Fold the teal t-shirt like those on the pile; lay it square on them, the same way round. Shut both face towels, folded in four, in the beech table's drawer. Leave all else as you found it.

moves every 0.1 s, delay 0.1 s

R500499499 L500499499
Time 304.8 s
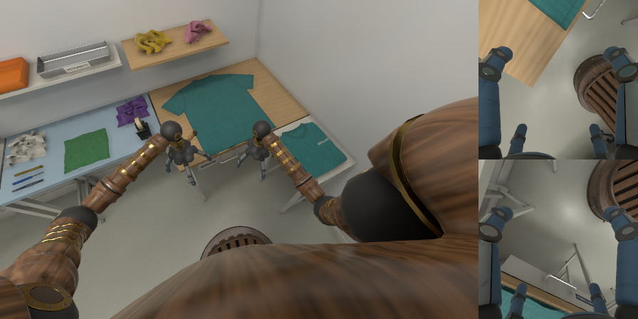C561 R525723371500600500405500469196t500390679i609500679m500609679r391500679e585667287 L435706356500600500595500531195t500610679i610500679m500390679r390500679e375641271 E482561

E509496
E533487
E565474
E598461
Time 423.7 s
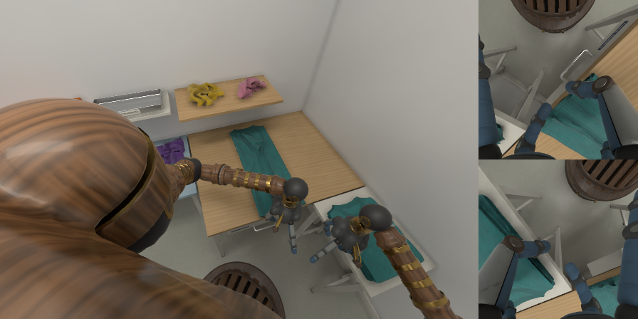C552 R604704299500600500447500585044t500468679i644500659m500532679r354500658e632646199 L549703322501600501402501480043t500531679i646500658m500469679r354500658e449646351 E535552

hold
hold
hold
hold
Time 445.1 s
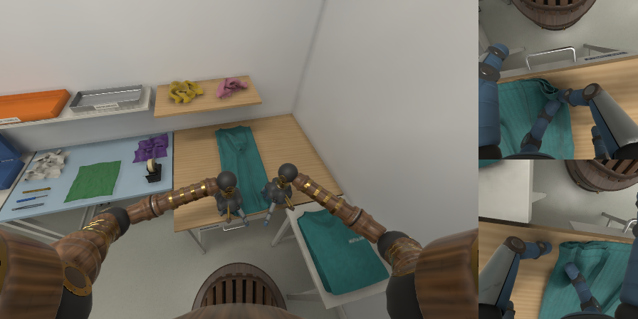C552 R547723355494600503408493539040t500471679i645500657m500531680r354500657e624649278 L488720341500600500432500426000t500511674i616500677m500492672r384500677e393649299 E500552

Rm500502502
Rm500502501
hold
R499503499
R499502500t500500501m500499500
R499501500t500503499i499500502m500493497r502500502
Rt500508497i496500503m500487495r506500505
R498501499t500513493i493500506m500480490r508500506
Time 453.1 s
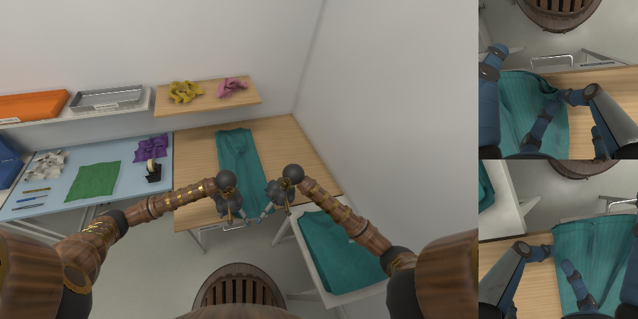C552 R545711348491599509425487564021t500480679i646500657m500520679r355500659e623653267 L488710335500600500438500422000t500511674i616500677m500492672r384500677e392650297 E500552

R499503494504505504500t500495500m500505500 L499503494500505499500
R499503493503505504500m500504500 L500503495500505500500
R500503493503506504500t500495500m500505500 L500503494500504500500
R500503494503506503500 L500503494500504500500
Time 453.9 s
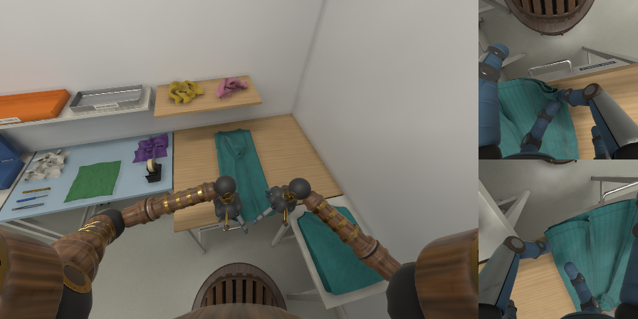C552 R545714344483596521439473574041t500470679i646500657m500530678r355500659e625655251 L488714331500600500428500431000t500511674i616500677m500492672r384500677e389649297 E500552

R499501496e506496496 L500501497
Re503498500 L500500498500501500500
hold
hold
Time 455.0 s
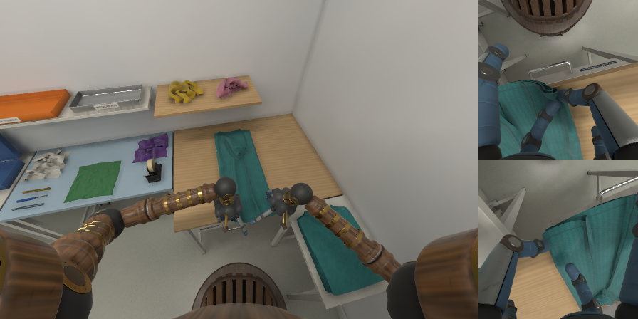C552 R545715343481595525442469575046t500467679i646500657m500532678r355500659e628653249 L488715330500600500426500433000t500511674i616500677m500492672r384500677e389648297 E500552

R503503493502500502500e514489499
R503503494502500502500t500499500e514489499
R502503494502500502500t500498500m500501500e513489499
R502503494502500502500e512488499
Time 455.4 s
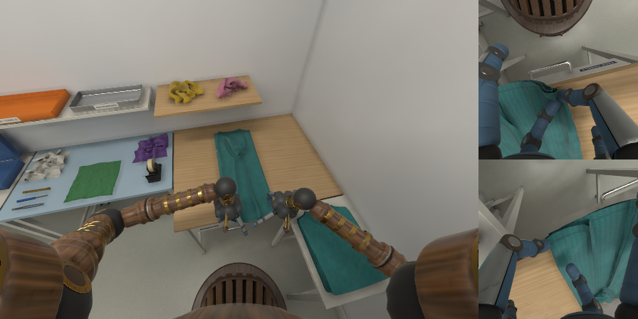C552 R546716341479594527443466575049t500466679i646500657m500534679r355500659e634648248 L488715330500600500426500433000t500511674i616500677m500492672r384500677e389648297 E500552

R502504494502500502500m500502500e512489499
R502505495503500502500t500499500e511489499
R502505495503500502500t500499500m500502500e510490499
R502505496503500502500e509490500
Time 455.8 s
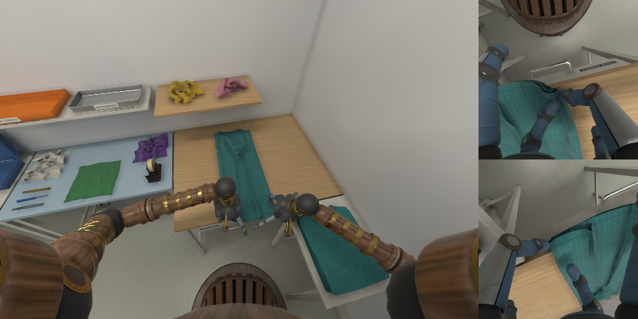C552 R547718339477592531445461574052t500464679i646500657m500536679r355500659e640643247 L488715331500600500426500433000t500511674i616500677m500492672r384500677e389648297 E500552

R501505496502500502500t500498500m500502500e508491501
R500505497502500502500e507492503
R500506498502500502500t500499500e507492504
R500508499502500501500e505494505
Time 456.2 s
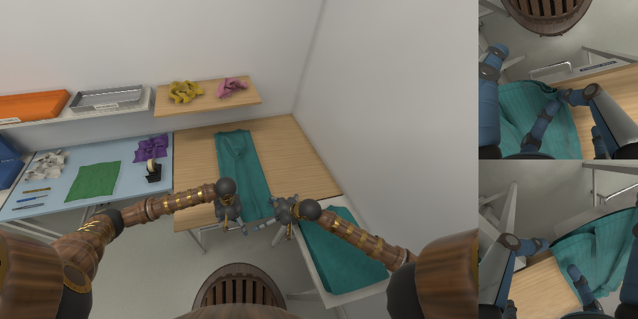C552 R547721338474590534446457572056t500462679i646500657m500537679r355500659e643639247 L488715331500600500426500433000t500511674i616500677m500492672r384500677e389648297 E500552

R499509499502500501500e504495506
R498508500e502498503
R499506500501500501500
R499504501501500501500
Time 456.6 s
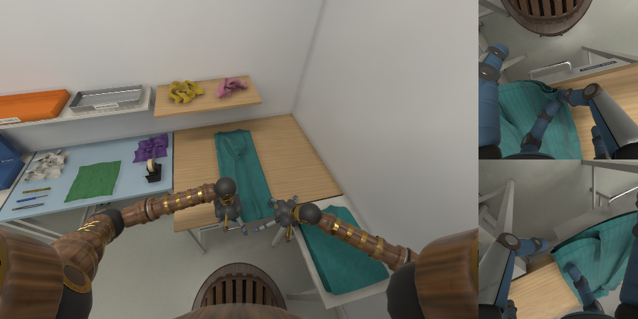C552 R547725338472589536447454571056t500462679i646500657m500538679r355500659e645637248 L488715331500600500426500433000t500511674i616500677m500492672r384500677e389648297 E500552

R498502502
R495500503
R494500505
R494500506
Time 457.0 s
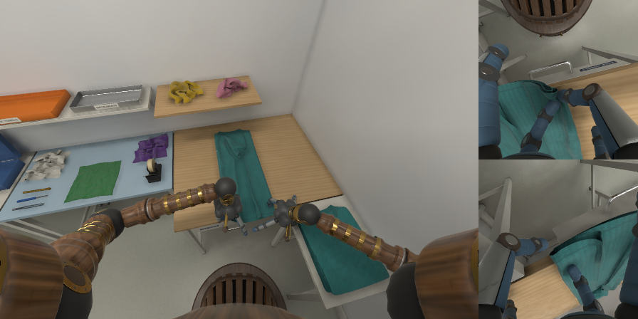C552 R547726339472588537447453571056t500462679i646500657m500538679r355500659e644638249 L488715331500600500426500433000t500511674i616500677m500492672r384500677e389648297 E500552

R494499506
R495499505
R496500504
R497501503
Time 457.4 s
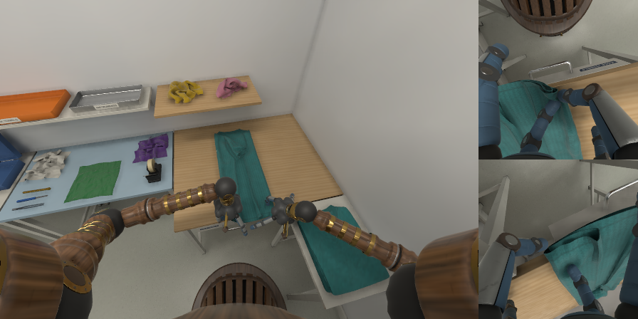C552 R544727342471588537447453571056t500462679i646500657m500538679r355500659e642640251 L488715330500600500426500433000t500511674i616500677m500492672r384500677e389648297 E500552

R498501501
R498502500
R498503500
R499502499
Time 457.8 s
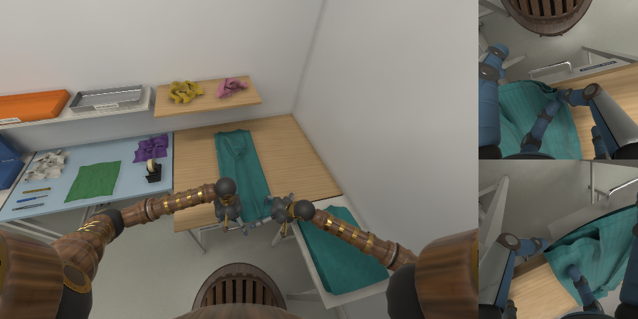C552 R543728343472588537447453571056t500462679i646500657m500538678r355500659e641641252 L488715330500600500426500433000t500511674i616500677m500492672r384500677e389648297 E500552

hold
Rm501500501
hold
Rt500504499i498500502m500495499r501500500
Rt500508497i495500504m500490496r504500503
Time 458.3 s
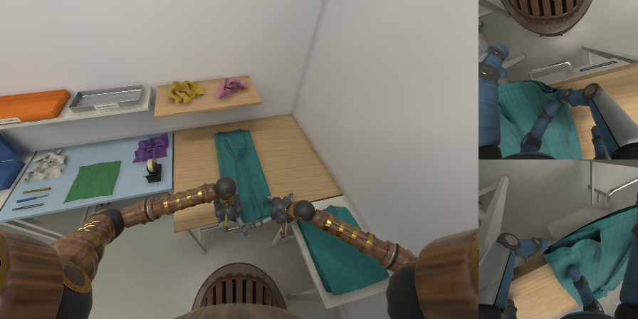C552 R543728343471588537447453571056t500462679i646500657m500538679r355500659e641641252 L488715331500600500426500433000t500511674i616500677m500492672r384500677e389648297 E500552

Rt500514495i493500506m500481492r506500505
R500500499t500518492i492500506m501473487r506500504
R500499498t500520489i492500506m500468482r505500504
R501500498499499499500t500516491i492500506m500473485r505500504
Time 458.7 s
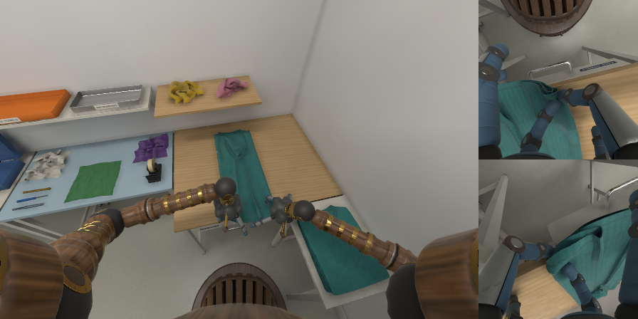C552 R543728343471588538447453570023t500479672i638500663m500521671r365500667e641641252 L488715331500600500426500433000t500511674i616500677m500492672r384500677e389648297 E500552

R501500498t500510495i492500505m500483491r504499502
R500499498499500499500t500506498i492500505m500490496r504499502
R500499497t500508497i492500505m500488495r503499502
R500500498498500499500t500510497i492500505m500489497r508500505
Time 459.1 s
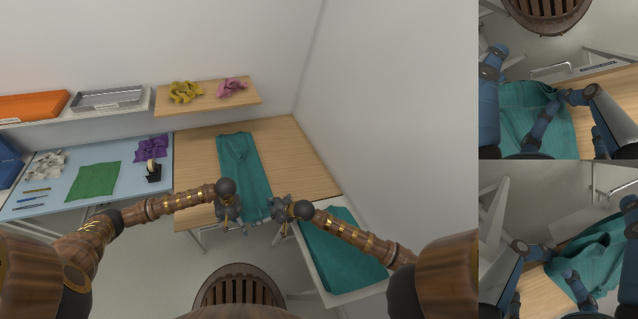C552 R543727343473589537446454570003t500486670i629500670m500508665r370500670e642641253 L488715331500600500426500433000t500511674i616500677m500492672r384500677e389648297 E500552

R501499498498500499500t500509499i492500504m500492500r508500505
R501499498498500499500t500505501i491500504m500497503r506500503
R500500498498500499500t500504501i492500504m500499504r504500502
R500500499498500499500t500505500i495500503m500499504
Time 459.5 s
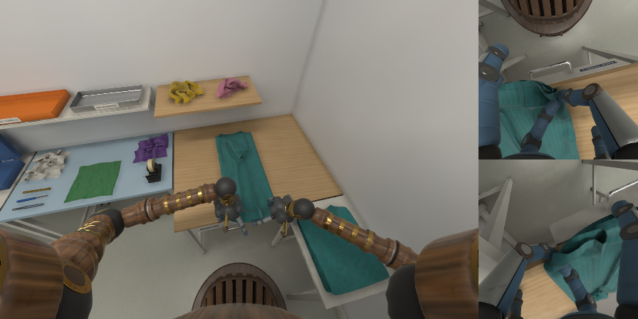C552 R544726342474590535445456571003t500485675i619500675m499508670r376500673e642640254 L488715331500600500426500433000t500511674i616500677m500492672r384500677e389648297 E500552

R500500499498500498500t500504500i504500499m501502504r497500498
R500500499498500498500t500501500i519500489m501506505r486500491
R500501500498500499500t500498501i519500489m501509506r480500486
R499501500498500499500t500500501i524500483m500509505r481500486
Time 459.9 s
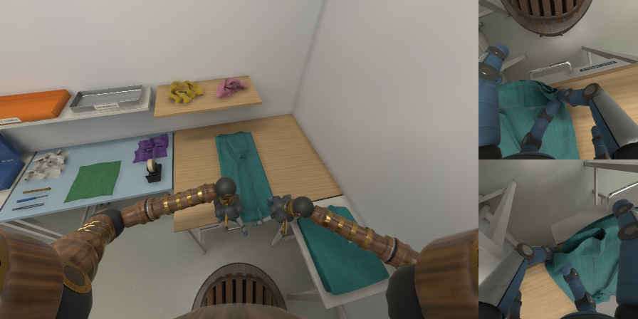C552 R544725342475591533444459572006t500485678i626500672m500510674r369500669e642640256 L488715331500600500426500433000t500511674i616500677m500492672r384500677e389648297 E500552

R499500500498500498500t500504499i514500490m500503502r491500493
R499500500498500498500t500509496i503500498m500497498r501500501
R499500501498500498500t500513493i493500506m500488493r506500505
R499500500498500498500t500515491i492500506m500481488r508500507
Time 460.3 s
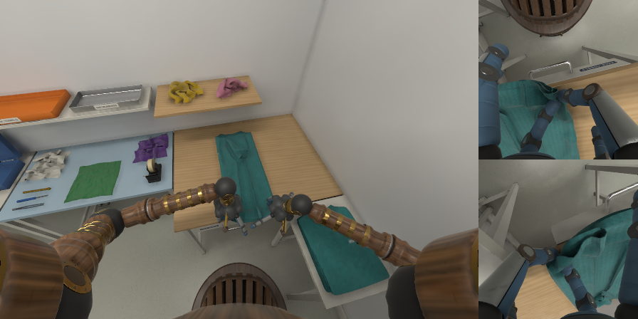C552 R544725342477593530444462573005t500488677i642500661m500513675r357500661e641640258 L488715331500600500426500433000t500511674i616500677m500492672r384500677e389648297 E500552

R499499500498500498500t500519487i492500506m500475482r508500506
R500499499498500498500t500521486i492500506m500472480r508500506
R500499499498500499500t500522484i492500505m500471478r506500504
R499499500498500499500i492500505
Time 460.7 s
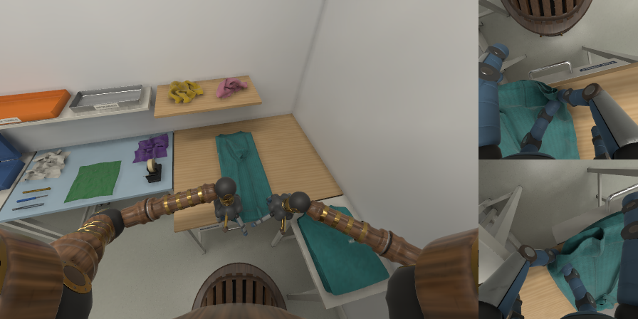C552 R544725342479594528443466574002t500490676i632500669m500511674r369500670e640640261 L488715330500600500426500433000t500511674i616500677m500492672r384500677e389648297 E500552

R499499500498500498500r500499500
R499499500498500498500i494500504
R499499500i494500503r497500498
hold
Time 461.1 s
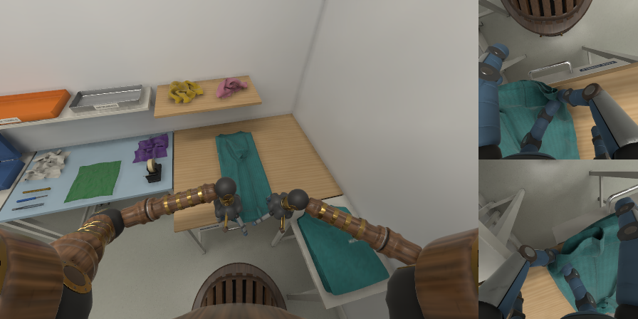C552 R544725343481595525442469575001t500490676i624500674m500511674r373500672e640640264 L488715330500600500426500433000t500511674i616500677m500492672r384500677e389648297 E500552

Ri498500501
Ri497500501
Ri497500501
hold
Ri497500501
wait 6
R499496499500501499500 L499498499501500500500
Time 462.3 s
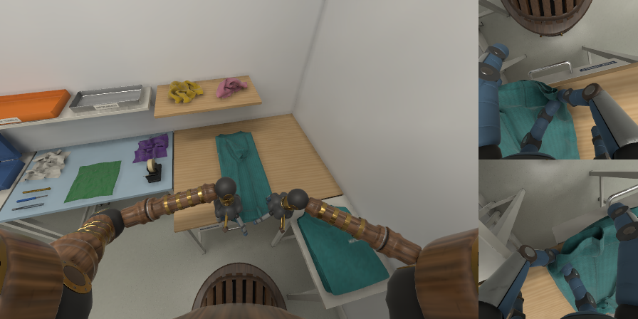C552 R544725343481595525442469575001t500490676i616500677m500511674r373500673e639640264 L488715330500600500426500433000t500511674i616500677m500492672r384500677e389648297 E500552

R499493499 L499496498502499500500
R499491499499500498500 L500495498502499500500
R500490499 L500494498502499500500
R499489499499500498500 L500494499502499501500
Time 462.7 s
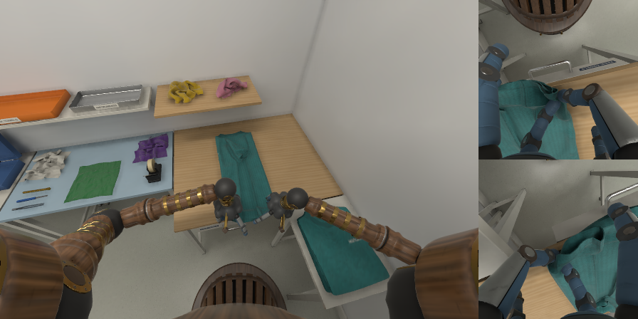C552 R544722343483596524442470576001t500490676i616500677m500511674r373500673e639640265 L488714330500600502427501432000t500511674i616500677m500492672r384500677e389648297 E500552

R499488498499500497500 L500494498503499501500
R499487498 L500493498503499500500
R499487498500501498500 L499493498503499500500
R499487498499501497500 L499493498503499501500
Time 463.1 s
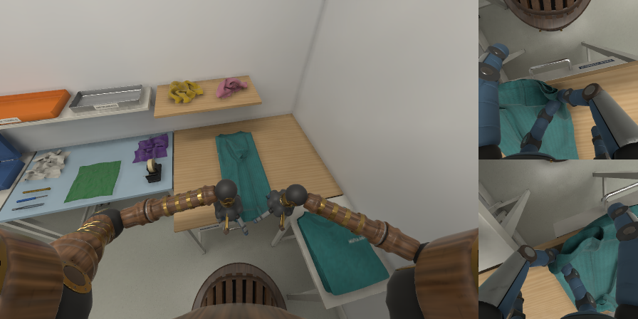C552 R544717342486596523441473576001t500490676i616500677m500511674r373500673e639640268 L488711330499600506428503431000t500511674i616500677m500492672r384500677e389648297 E500552

R499487499499500497500 L500493498503499501500
R498487499499500497500 L501493499503499500500
R498488498499501497500 L500493499503499500500
R499488499 L499493498503499501500
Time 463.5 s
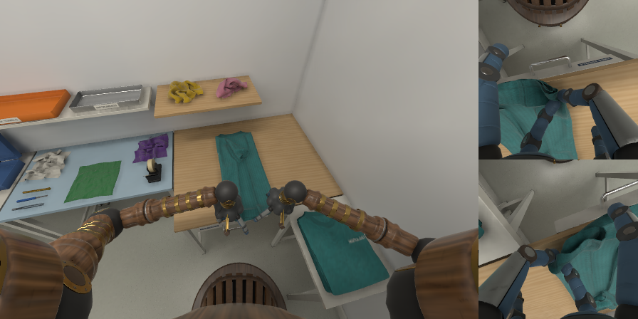C552 R543712342490597522441476577001t500490676i616500677m500511674r373500673e639639271 L488708330498599510429506430000t500511674i616500677m500492672r384500677e389648297 E500552

R499488499500500498500 L500493497503499501500
R499489498499500497500 L500494498503499501500
R500489499 L500495498502499500500
R500490499499500498500 L500495499502499500500
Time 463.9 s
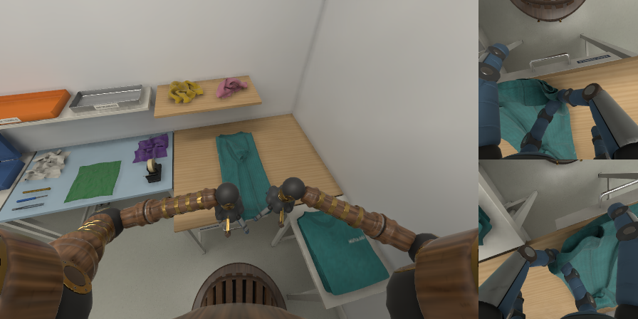C552 R543707342493598521440479578001t500490676i616500677m500511674r373500673e638639274 L488705330497599515430508429000t500511674i616500677m500492672r384500677e389648298 E500552

R499492498e496503505 L499495499502499500500
R499495499500500499500
hold
hold
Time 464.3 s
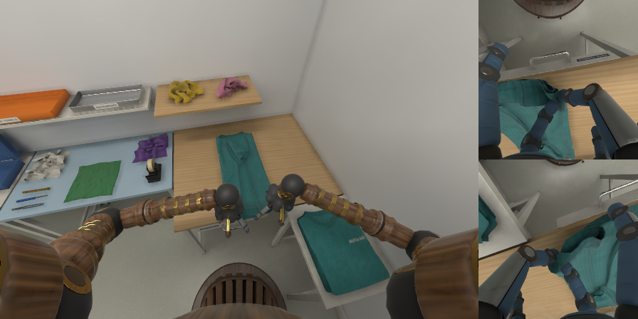C552 R543703341495598520440481578001t500490676i616500677m500511674r373500673e637639276 L488703329497599517431510429000t500511674i616500677m500492672r384500677e389648298 E500552

hold
B497499500
B489498500
L500499498 B476495500
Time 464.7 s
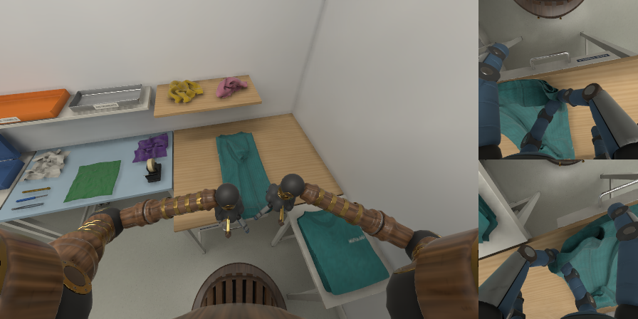C552 R544704341495598520440481578001t500490676i616500677m500511674r373500673e637639276 L488704329497599517431510429000t500511674i616500677m500492672r384500677e389648298 E500552

B463492500
B453490499
B445489499
B441488500
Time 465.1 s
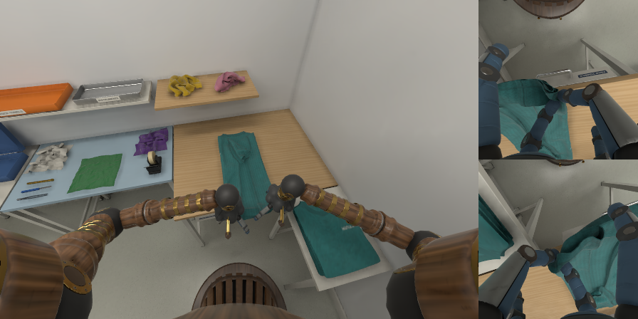C552 R544703340496598520440481578001t500490676i616500677m500511674r373500673e637639278 L488703328497599517431510429000t500511674i616500677m500492672r384500677e389648300 E500552

B441487500
B444488499
B449489499
B457491500
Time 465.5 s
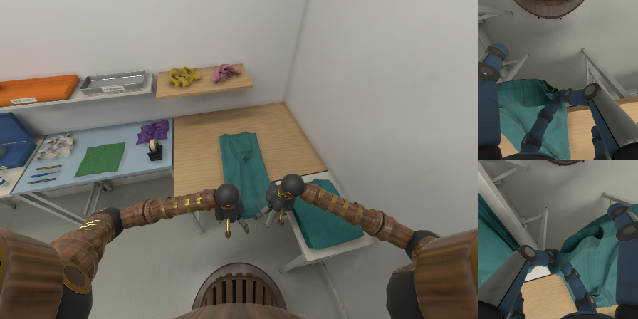C552 R543703342495598520440481578001t500490676i616500677m500511674r373500673e636639280 L488703330497598517431510429000t500511674i616500677m500492672r384500677e388648301 E500552

L499500500 B467493500
B480496500
B492498500
hold
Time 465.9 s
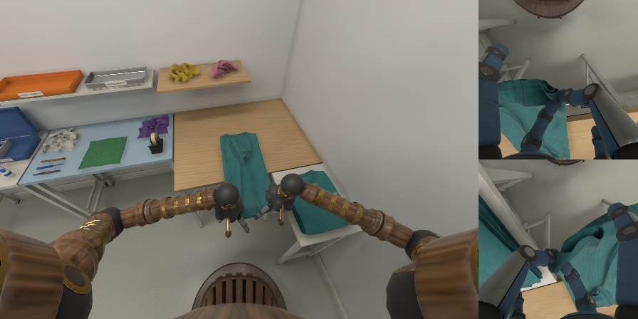C552 R543703343495598521440481578001t500490676i616500677m500511674r373500673e636639278 L488703331497598517431510429000t500511674i616500677m500492672r384500677e389648300 E500552

hold
hold
hold
hold
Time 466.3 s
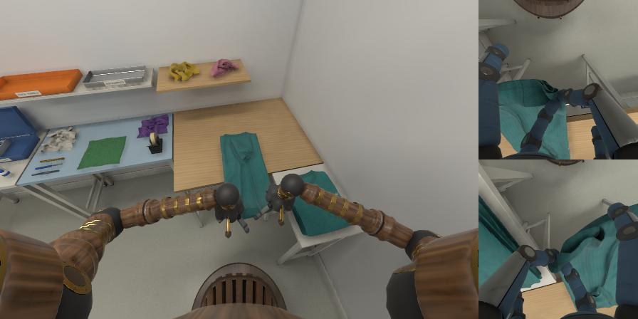C552 R543704341495598520440481578001t500490676i616500677m500511674r373500673e637639275 L488704329497599517431510429000t500511674i616500677m500492672r384500677e389648297 E500552

hold
hold
hold
hold
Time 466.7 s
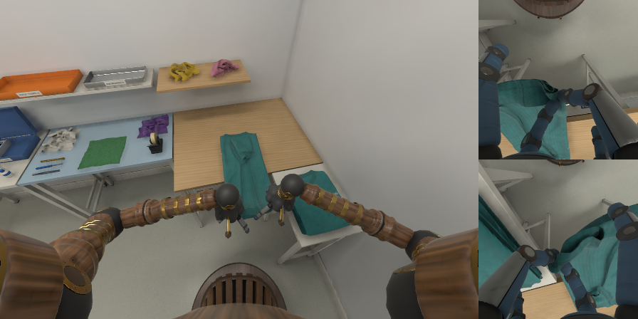C552 R543703342495598520440481578001t500490676i616500677m500511674r373500673e637639276 L488703330497599517431510429000t500511674i616500677m500492672r384500677e389648298 E500552

hold
hold
R500495500500503500500 L499495500
R499492503500506501500 L499491502
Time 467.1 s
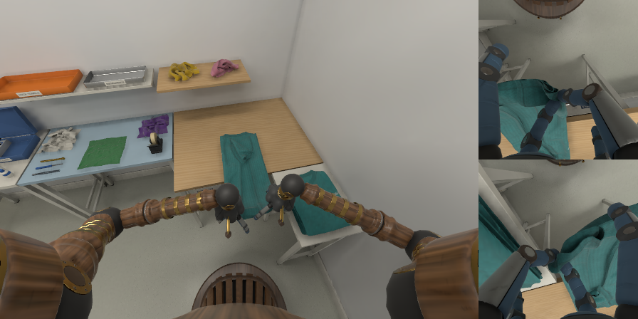C552 R544703342496598520440481578001t500490676i616500677m500511674r373500673e637639276 L488703329497599517431510429000t500511674i616500677m500492672r384500677e389648298 E500552

R499490504500507502500 L499490503501499500500
R499489504500508502500 L499489503
R499489505500508501500 L499488504501499500500e501495508
R498488505500508501500 L499488505e499490514
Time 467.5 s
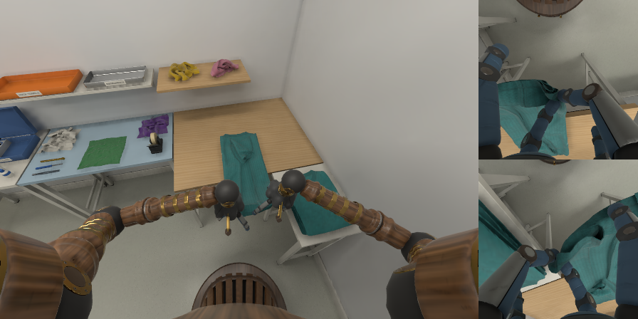C552 R543699344495598520450480584001t500490676i616500677m500511674r373500673e635641275 L488699331497598518431511428000t500511674i616500677m500492672r384500677e390648299 E500552

R499488506499509502500 L499488505500499500500e497484519
R499488507499510502500 L498488506501499500500e496480523
R498487507500510502500 L499487507501499500500e496477525
R498487508500510502500 L499486507e496475525
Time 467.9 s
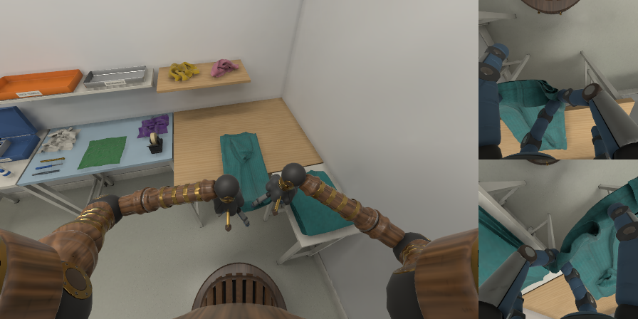C552 R543694347495598520463480591001t500490676i616500677m501511674r373500673e632644276 L488693334496598519432511427000t500511674i616500677m500492672r384500677e389641307 E500552

R498486509500511502500 L498485507500499500500e496473524
R498487509500511501500 L498486508501498500500e497473523
R499487509500511501500 L498486509e497474521
R498487510500511502500e495499513 L499486510500499500500e498481515
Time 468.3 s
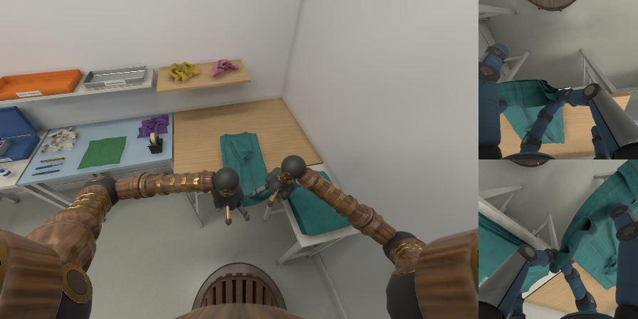C552 R542688351496598520479480596001t500490676i616500677m501511674r373500673e627647277 L487688338496598520434512426000t500511674i616500677m500492672r384500677e387630317 E500552

R498486510500511502500e503490519 L498486510500499500500e499488510
R498486510500511502500e505485522 L498487510501499500500e498483512
R498487511500512503500e505484522 L498487511501498500500e497476516
R498487512499512503500e505483522 L498486511500498499500e498480512
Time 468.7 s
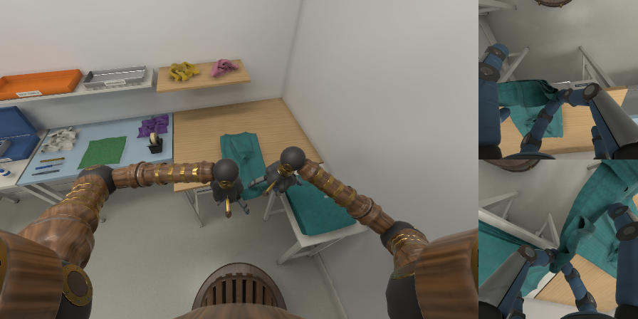C552 R542682356496598520497480598001t500490676i616500677m501511674r373500673e626645284 L487682343495598520435512425000t500511674i616500677m500492672r384500677e387622323 E500552

R498487512499511502500e504483523 L498486512499499499500e498488506
R498487513499511502500e504481523 L498487513499499499500
R498487513499511502500e504480523 L498488513500498499500
R498488513499510502500e504479522 L497488514500498500500
